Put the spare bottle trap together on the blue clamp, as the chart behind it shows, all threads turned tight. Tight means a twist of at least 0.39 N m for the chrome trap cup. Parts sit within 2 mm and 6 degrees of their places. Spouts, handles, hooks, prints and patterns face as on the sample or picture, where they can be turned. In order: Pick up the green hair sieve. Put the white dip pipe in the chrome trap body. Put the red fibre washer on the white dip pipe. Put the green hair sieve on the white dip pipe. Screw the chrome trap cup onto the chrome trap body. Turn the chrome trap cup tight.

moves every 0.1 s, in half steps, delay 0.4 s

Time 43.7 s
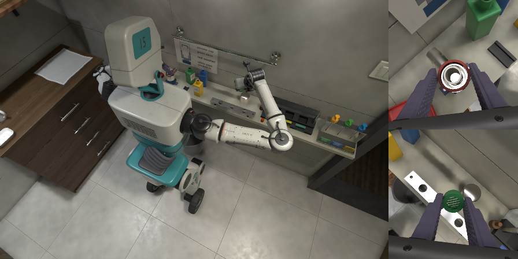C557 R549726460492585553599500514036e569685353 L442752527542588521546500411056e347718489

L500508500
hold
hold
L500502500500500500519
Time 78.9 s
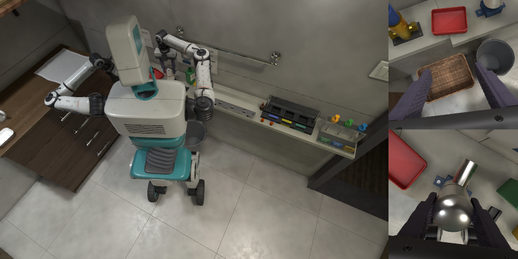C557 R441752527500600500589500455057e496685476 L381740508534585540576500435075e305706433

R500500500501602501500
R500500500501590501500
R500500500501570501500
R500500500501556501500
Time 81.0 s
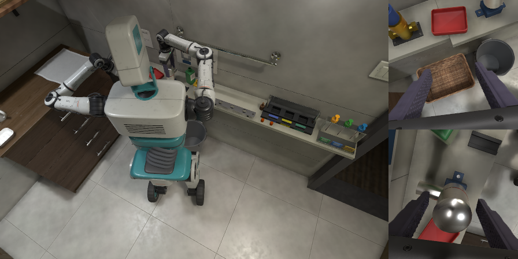C557 R445749525502600504468505405082e505681475 L381740508534585540576500435075e305706433

R492474460506464494500
R475480463501464496500
R465484464497464497500
R457488467497462497500
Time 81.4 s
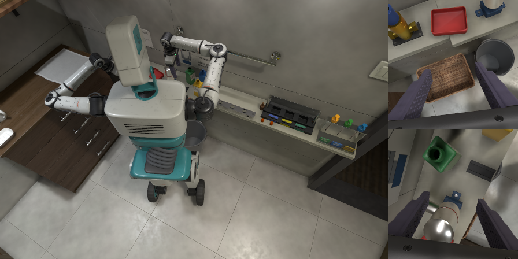C557 R456741516507598518482519404082e520675471 L381740508534585540576500435075e305706433

R455490471497464497500
R458490474497468497500
R465492478496472499500
R475496486497480500500
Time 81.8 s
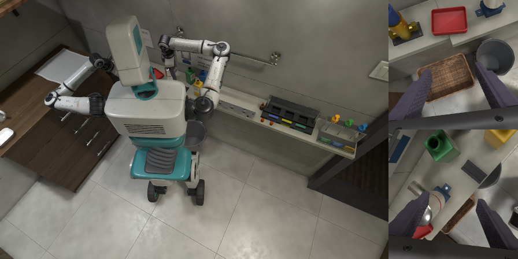C557 R450737508504598521510521403082e519673471 L381740508534585540576500435075e305706433

R485498493499488499500
R492498494
hold
hold
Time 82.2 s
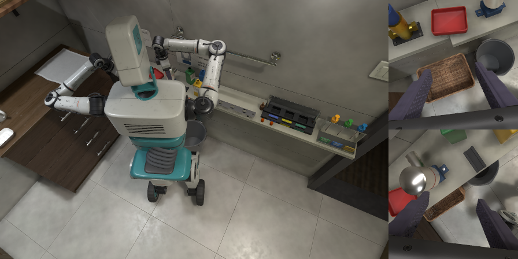C557 R442735503501598520533519407082e514672472 L381740508534585540576500435075e305706433

hold
hold
hold
hold
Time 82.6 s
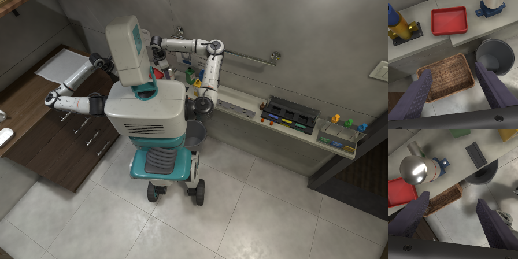C557 R440735502501598520536518409082e513672472 L381740508534585540576500435075e305706433

hold
hold
hold
hold
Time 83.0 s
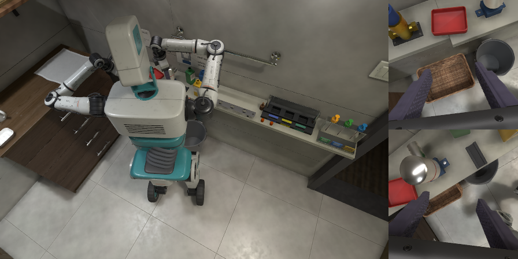C557 R440735502501598520536518409082e513672472 L381740508534585540576500435075e305706433

hold
hold
hold
hold
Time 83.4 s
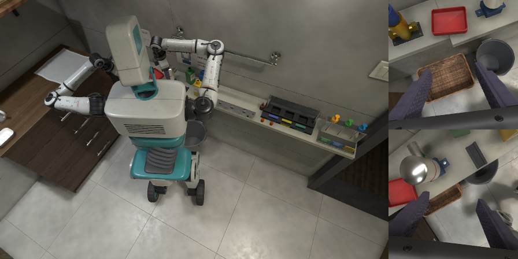C557 R440735502501598520536518409082e513672472 L381740508534585540576500435075e305706433

done
